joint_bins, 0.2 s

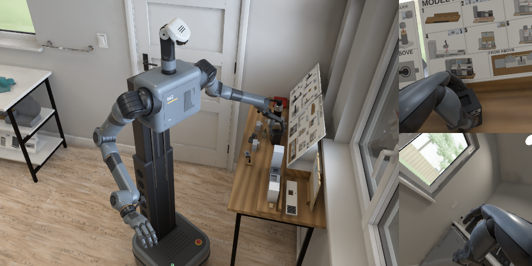R joints -42 13 8 114 -6 8 26, 401 -441 1074, 70 -13 -70, 69 -13 71, 63, tips 17 7 124, 27 86 125, 6 86 125, -16 86 121. L joints -26 37 33 67 88 -39 -18, 265 693 923, 35 -30 -89, -68 -73 -2, 50, tips 17 -11 124, 26 -78 125, 6 -78 124, -15 -77 121. Torso joints 905. Base. Camera 1099 -911 2240, -54 58 -61, 72 69 2

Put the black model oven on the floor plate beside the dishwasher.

128 128 128 128 128 128 128 167 128 128 128 128 128 128 128 128 128 128 128 128 128 128 128 128 128 128 128 94 128 128 128 128 127 128 128 126 128 128 126 129 128 128 128 128
